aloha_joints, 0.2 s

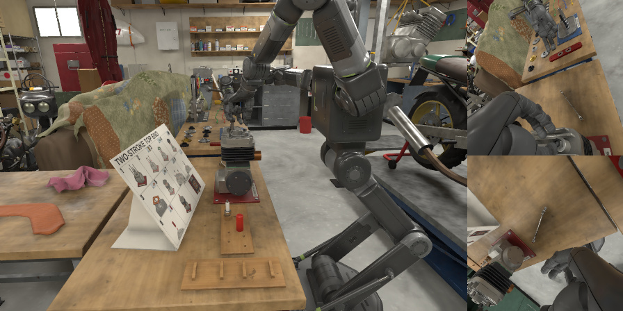R joints 102 71 -109 82 -33 88 -101, 411 -304 263, -26 97 0, 2 1 -100, 66, tips 15 6 124, 24 87 125, 6 88 126, -10 40 66, -21 39 59. L joints 152 16 -140 125 133 -11 5, 353 -2 275, 0 0 -100, -48 88 0, 12, tips 15 -33 124, 24 -60 126, 7 -60 125, -10 -40 66, -21 -39 60. Torso joints 294. Base. Camera 364 1035 499, 3 -94 -33, -100 -3 -2
[2.650, 0.282, -2.448, 2.176, 2.326, -0.195, 0.085, 0.12, 0.015, -0.033, 0.124, 0.024, -0.060, 0.126, 0.007, -0.060, 0.125, -0.010, -0.040, 0.066, -0.021, -0.039, 0.060, 1.789, 1.235, -1.894, 1.424, -0.568, 1.544, -1.757, 0.69, 0.015, 0.006, 0.124, 0.024, 0.087, 0.125, 0.006, 0.088, 0.126, -0.010, 0.040, 0.066, -0.021, 0.039, 0.059, 0.294, 0.000, 0.000, 0.000]

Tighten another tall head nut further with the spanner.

[2.646, 0.272, -2.456, 2.178, 2.322, -0.180, 0.089, 0.03, 0.015, -0.037, 0.124, 0.024, -0.054, 0.125, 0.007, -0.055, 0.125, -0.010, -0.040, 0.066, -0.021, -0.039, 0.060, 1.789, 1.235, -1.894, 1.424, -0.568, 1.544, -1.757, 0.69, 0.014, 0.006, 0.125, 0.024, 0.087, 0.125, 0.006, 0.088, 0.125, -0.010, 0.040, 0.065, -0.021, 0.039, 0.059, 0.294, 0.000, 0.000, 0.000]
